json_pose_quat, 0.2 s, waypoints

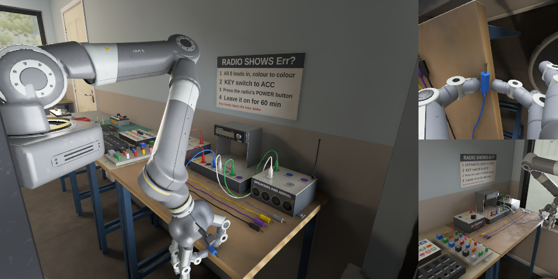R 207 -348 856, 33 -27 -90, -69 58 -43, 16, tips 0 -25 157, 30 95 176, 0 15 160, -30 94 176. Base. Camera -263 -507 1323, 90 32 -29, 34 -94 1
{"arm": {"position": [0.207, -0.348, 0.856], "rotation": [0.092, -0.414, 0.884, -0.198], "gripper": 0.016, "thumb": [0.000, -0.025, 0.157], "index": [0.030, 0.095, 0.176], "middle": [0.000, 0.015, 0.160], "ring": [-0.030, 0.094, 0.176]}, "base": [0.000, 0.000, 0.000]}

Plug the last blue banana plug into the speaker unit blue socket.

{"arm": {"position": [0.207, -0.348, 0.855], "rotation": [0.091, -0.413, 0.885, -0.196], "gripper": 0.014, "thumb": [0.000, -0.023, 0.157], "index": [0.030, 0.096, 0.176], "middle": [0.000, 0.014, 0.159], "ring": [-0.030, 0.095, 0.176]}}
